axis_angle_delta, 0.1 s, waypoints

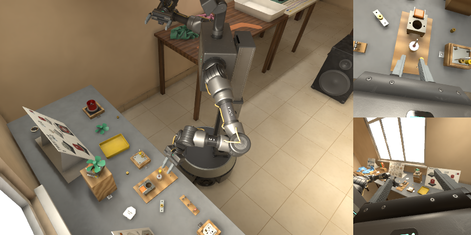R 394 -19 570, 27 96 -7, 96 -25 14, 110. L 315 604 67, 43 38 -82, 66 -75 0, 34. Base. Camera 260 1286 1216, 1 -68 -73, -100 -2 1

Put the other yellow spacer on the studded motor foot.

right position: 0.1 0.0 0.0; rotation: 0.34 0.91 0.23 0.1
left position: 2.1 -1.4 0.3; rotation: -0.01 0.00 1.00 4.7
base: 0.0 0.0 0.0
